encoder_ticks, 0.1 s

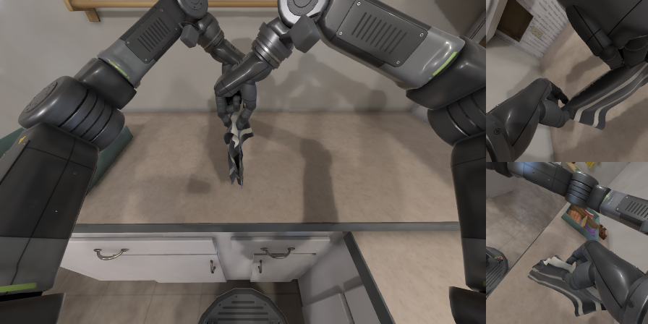R joints 113 25 -80 89 123 -75 -22, 410 16 243, 0 0 -100, -1 100 0, 0, tips 15 41 122, 16 55 124, 7 45 63, -10 43 56, -22 42 51. L joints 105 12 -68 49 106 -86 -49, 578 15 242, 17 1 -99, -1 100 1, 0, tips 16 -41 123, 17 -56 124, 6 -45 63, -10 -43 56, -22 -41 51. Torso joints 306. Base. Head 0 42. Camera 93 0 435, 72 0 -69, 0 -100 0
3338,2335,1138,3055,3452,1200,1801,0,15,41,122,16,55,124,7,45,63,-10,43,56,-22,42,51,3247,2181,1269,2608,3258,1068,1486,0,16,-41,123,17,-56,124,6,-45,63,-10,-43,56,-22,-41,51,306,0,0,2048,2049,2526

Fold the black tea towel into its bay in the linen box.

3338,2334,1137,3055,3452,1200,1801,0,17,55,116,19,40,117,7,45,63,-10,43,56,-21,41,52,3247,2182,1270,2609,3258,1068,1486,0,17,-56,116,19,-42,118,6,-44,63,-11,-42,56,-21,-41,51,306,0,1,2048,2049,2526
